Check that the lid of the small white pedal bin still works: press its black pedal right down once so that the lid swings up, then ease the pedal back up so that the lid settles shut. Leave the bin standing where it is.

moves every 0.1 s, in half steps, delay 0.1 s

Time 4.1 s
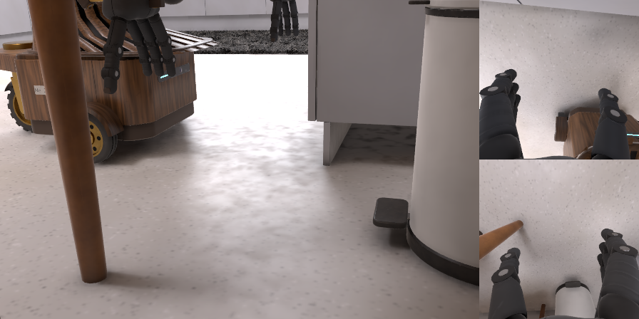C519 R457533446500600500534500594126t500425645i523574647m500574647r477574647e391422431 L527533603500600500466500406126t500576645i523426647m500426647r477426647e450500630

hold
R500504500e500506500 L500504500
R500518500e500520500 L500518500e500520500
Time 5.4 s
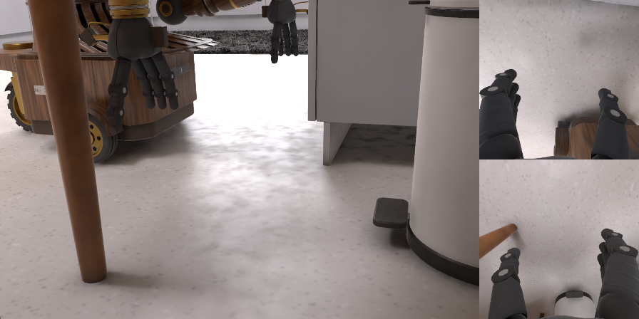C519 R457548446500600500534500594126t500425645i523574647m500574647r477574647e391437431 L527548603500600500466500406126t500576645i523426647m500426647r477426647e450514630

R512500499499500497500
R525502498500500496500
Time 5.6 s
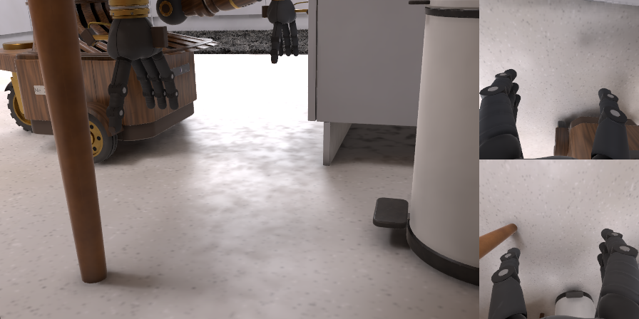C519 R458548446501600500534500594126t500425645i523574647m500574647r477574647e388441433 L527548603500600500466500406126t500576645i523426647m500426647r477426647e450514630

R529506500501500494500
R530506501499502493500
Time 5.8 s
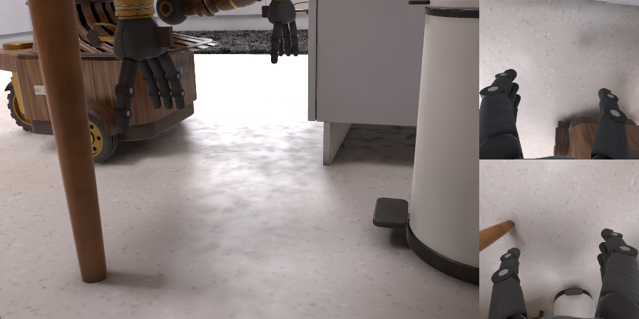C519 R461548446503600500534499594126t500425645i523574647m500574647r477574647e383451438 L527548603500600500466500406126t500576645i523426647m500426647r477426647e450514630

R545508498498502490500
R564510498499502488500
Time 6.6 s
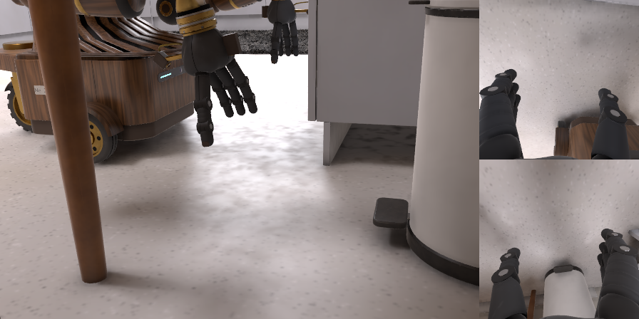C519 R496554445525597499535491593126t500425645i523574647m500574647r477574647e398496464 L527548603500600500466500406126t500576645i523426647m500426647r477426647e450514630

R597516500498502479500
R597514500496502479500
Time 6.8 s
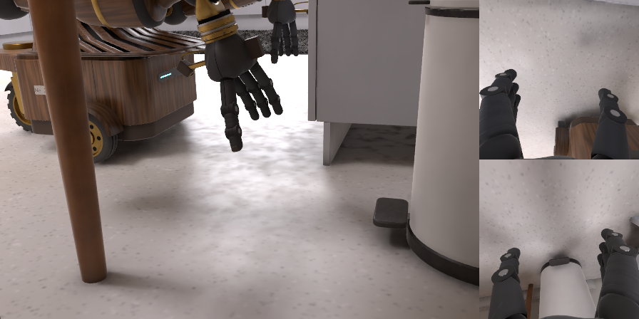C519 R507556445533595499535489593126t500425645i523574647m500574647r477574647e406501470 L527548603500600500466500406126t500576645i523426647m500426647r477426647e450514630

R596514497496502479500
R596516497498502479500
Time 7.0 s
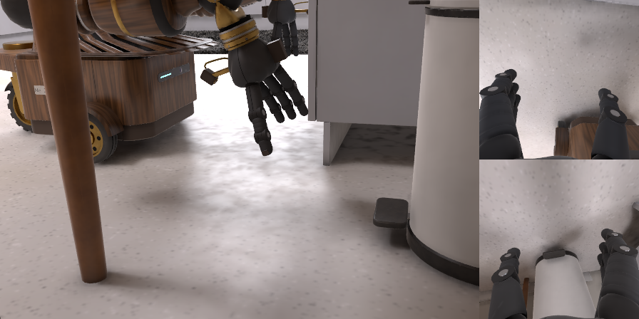C519 R518558445540592498535487593126t500425645i523574647m500574647r477574647e414505474 L527548603500600500466500406126t500576645i523426647m500426647r477426647e450514631

R596516497498502479500
R596516497498502479500
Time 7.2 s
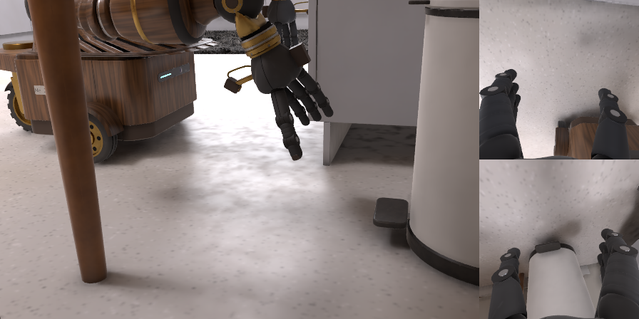C519 R529559445547588498534484593126t500425645i523574647m500574647r477574647e422507478 L527548603500600500466500406126t500576645i523426647m500426647r477426647e450514630

R594516496498504479500
R594518496497504481500
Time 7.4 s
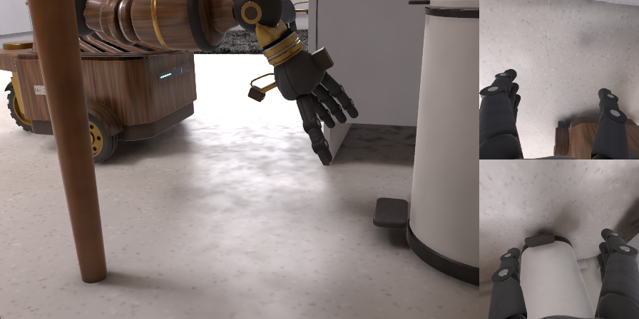C519 R540561445553585497534482592126t500425645i523574647m500574647r477574647e431508481 L527548603500600500466500406126t500576645i523426647m500426647r477426647e450514630

R588516496497502481500
R568512496498502484500
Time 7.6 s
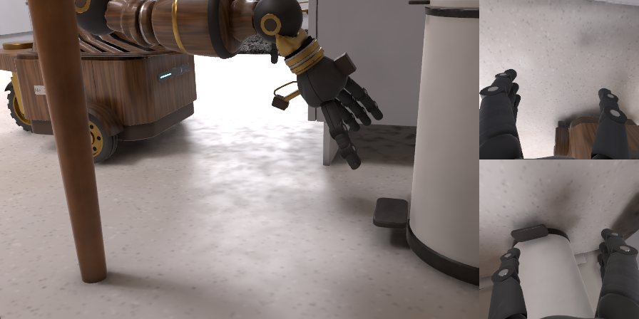C519 R550563445559581496533481592126t500425645i523574647m500574647r477574647e439508483 L527548603500600500466500406126t500576645i523426647m500426647r477426647e450514630

R543508497500502491500
R519502497500502496500
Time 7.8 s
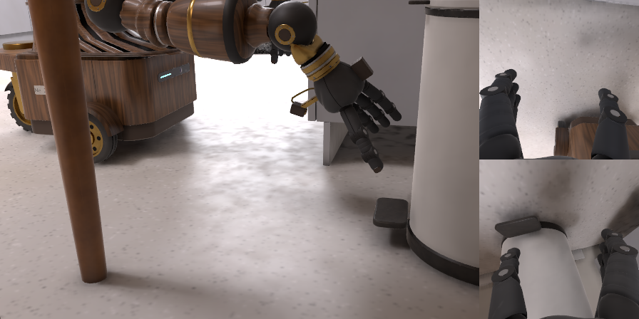C519 R556564445561579496533479592126t500425645i523574647m500574647r477574647e443507484 L527548603500600500466500406126t500576645i523426647m500426647r477426647e450514630

hold
hold
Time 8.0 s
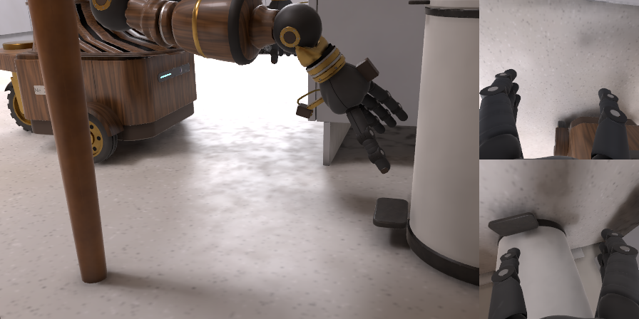C519 R556564445562578495533479592126t500425645i523574647m500574647r477574647e444507484 L527548603500600500466500406126t500576645i523426647m500426647r477426647e450514630

hold
hold
R504516495
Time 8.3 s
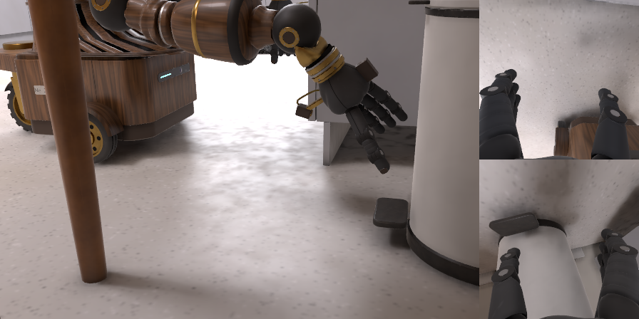C519 R556564445562578495533479592126t500425645i523574647m500574647r477574647e443507484 L527548603500600500466500406126t500576645i523426647m500426647r477426647e450514630

R510532492
R510538492500498500500
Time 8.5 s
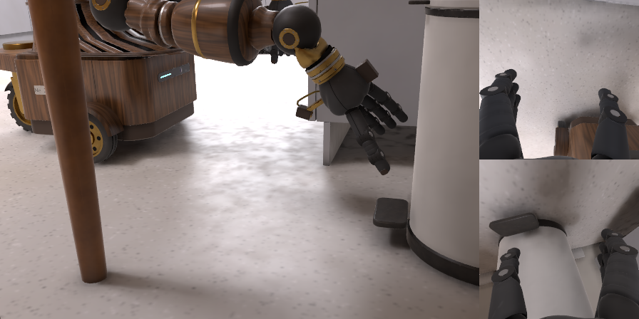C519 R557568444562578495533479592126t500425645i523574647m500574647r477574647e446506484 L527548603500600500466500406126t500576645i523426647m500426647r477426647e450514630

R508538493
R504540495
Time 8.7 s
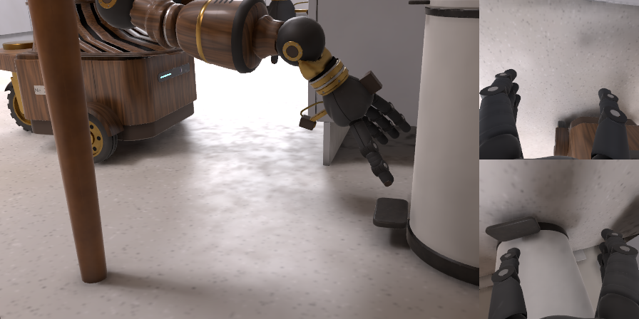C519 R558571443562578496533479592126t500425645i523574647m500574647r477574647e449505483 L527548603500600500466500406126t500576645i523426647m500426647r477426647e450514630

R501542498
R500534500
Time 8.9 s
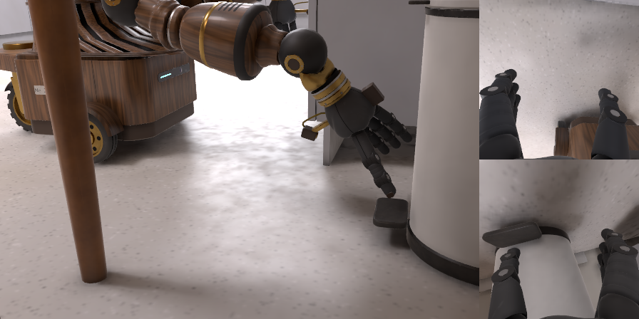C519 R559576443562578496532479592126t500425645i523574647m500574647r477574647e451504483 L527548603500600500466500406126t500576645i523426647m500426647r477426647e450514630

R500524500
R500518500
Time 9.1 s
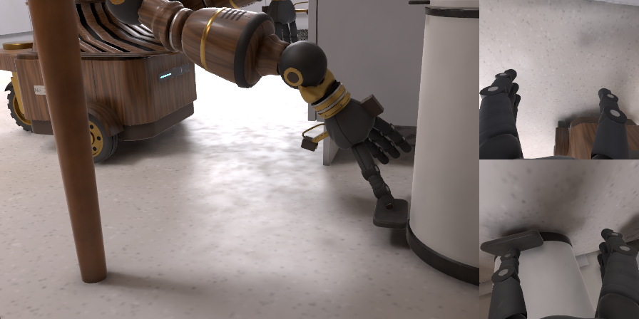C519 R559579442562578496532479592126t500424645i523574647m500574647r477574647e452504484 L527548603500600500466500406126t500576645i523426647m500426647r477426647e450514630

R497526501
R497532503
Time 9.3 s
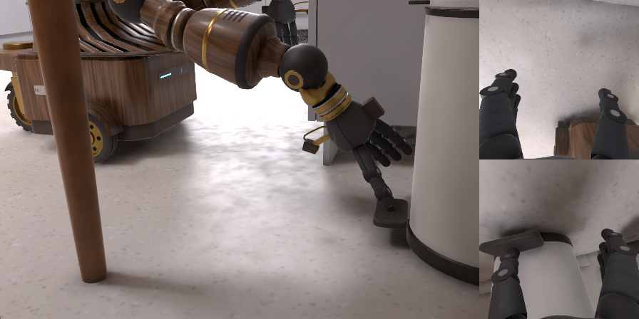C519 R559579442562578494533481593126t500424645i523574647m500574647r477574647e453504484 L527548603500600500466500406126t500576645i523426647m500426647r477426647e450514631

R494536504
R492540503
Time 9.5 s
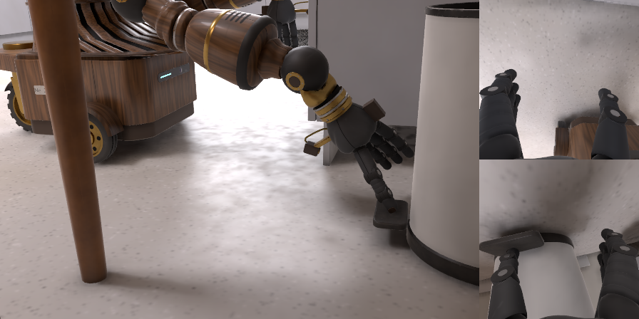C519 R560581442562578492533483593126t500423644i523574647m500574647r477574647e454503485 L527548603500600500466500406126t500576645i523426647m500426647r477426647e450514631

R492540503509498500500t500502501
R491540505
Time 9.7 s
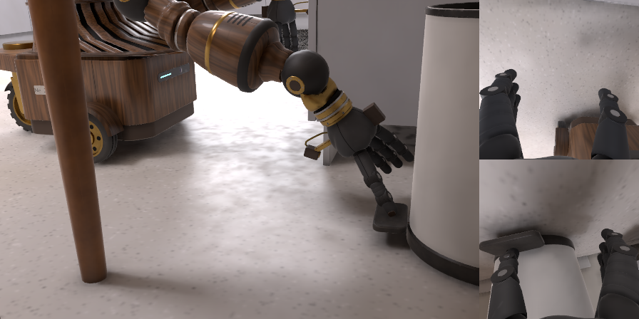C519 R560583442562578491533484593126t500423644i523574647m500574647r477574647e455503485 L527548603500600500466500406126t500576645i523426647m500426647r477426647e450514631

R491538505
R491536505t500502501
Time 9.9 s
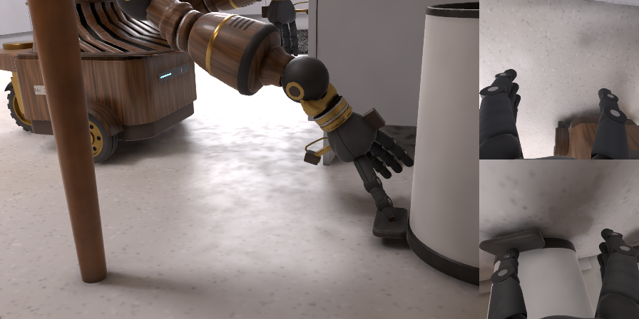C519 R560585442562578491533484593126t500423645i523574647m500574647r477574647e457502484 L527548603500600500466500406126t500576645i523426647m500426647r477426647e450514631

R491530505
R490522507t500502501
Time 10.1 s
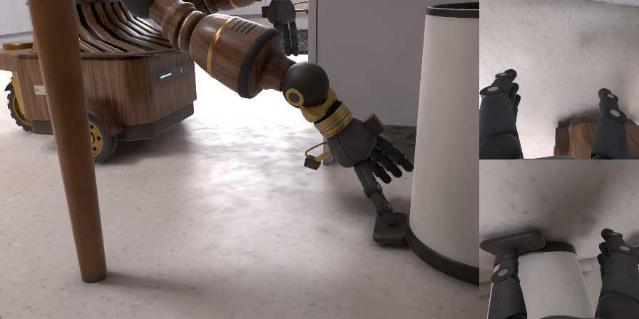C519 R560587442562578491533484593126t500423645i523574647m500574647r477574647e458502484 L527548603500600500466500406126t500576645i523426647m500426647r477426647e450514631

R490522507t500503501
hold
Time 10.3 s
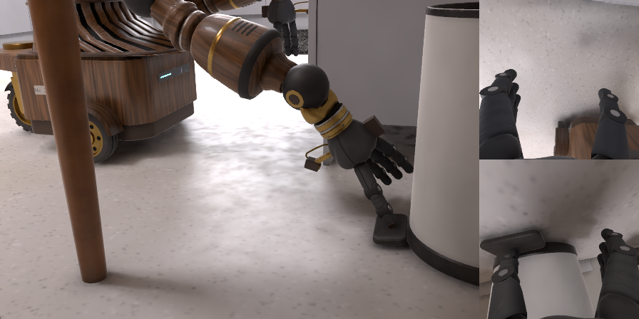C519 R560587442562578491534484593126t500423645i523574647m500574647r477574647e458502484 L527548603500600500466500406126t500576645i523426647m500426647r477426647e450514631

hold
R490512507
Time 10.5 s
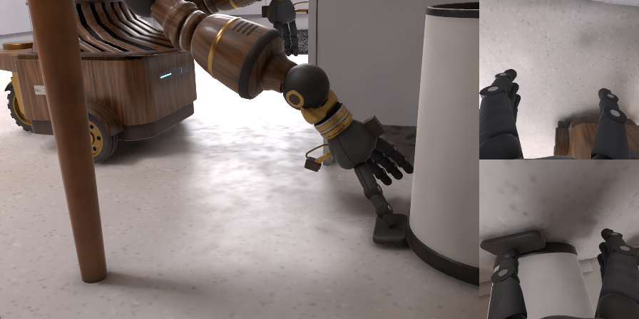C519 R560587441562578490534485593126t500424645i523574647m500574647r477574647e458502484 L527548603500600500466500406126t500576645i523426647m500426647r477426647e450514631

R490502507
R490496507
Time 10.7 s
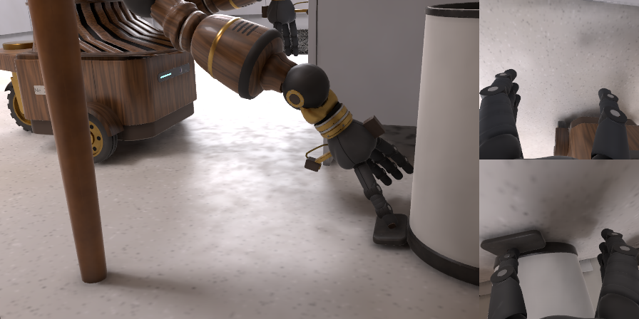C519 R559587442562578492533484593126t500424645i523574647m500574647r477574647e457502484 L527548603500600500466500406126t500576645i523426647m500426647r477426647e450514630

R495492506
R498488504
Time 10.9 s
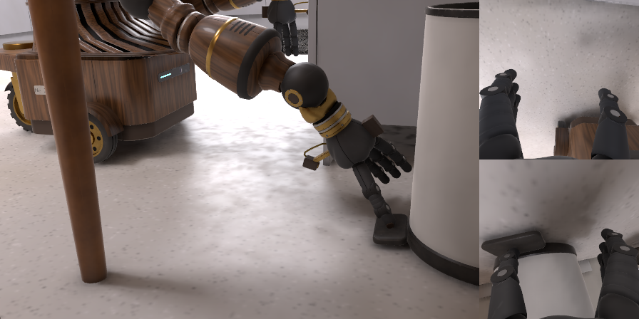C519 R559586442562578494533481593126t500425645i523574647m500574647r477574647e456502484 L527548603500600500466500406126t500576645i523426647m500426647r477426647e450514630

R499486502t500502501
R500488500
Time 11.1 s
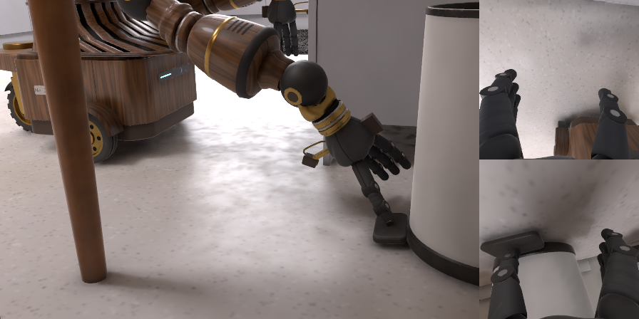C519 R559585442562578495533480592126t500425645i523574647m500574647r477574647e455503484 L527548603500600500466500406126t500576645i523426647m500426647r477426647e450514630

R498492499
R500492500
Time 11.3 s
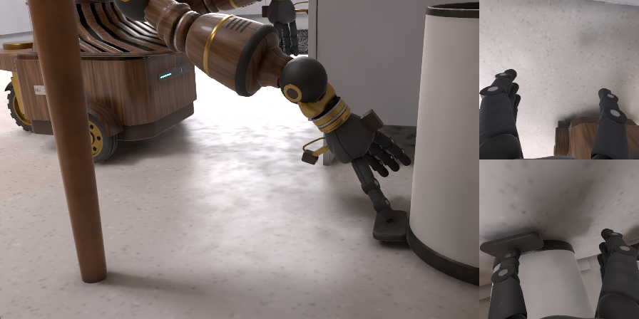C519 R559584442562578495533480592126t500426645i523574647m500574647r477574647e454503484 L527548603500600500466500406126t500576645i523426647m500426647r477426647e450514630

R500492500
R500492500t500499500
